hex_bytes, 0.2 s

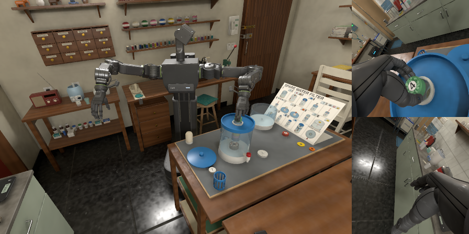R -412 437 815, 0 100 -1, -13 -1 -99, 81, tips 13 -10 103, 18 89 104, 3 90 105, -11 90 102, -24 88 86. L 315 531 839, -1 100 -1, 36 1 93, 35, tips 13 -14 105, 20 -61 105, 6 -62 105, -8 -36 47, -18 -35 43. Base. Camera 1570, -3 52 86, 100 7 0

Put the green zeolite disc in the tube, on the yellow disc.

8008008008008008000008008008008008008008008008008008008008008008007FC80082F800800800BE5800800800800800800800800800800800800800800800800800800
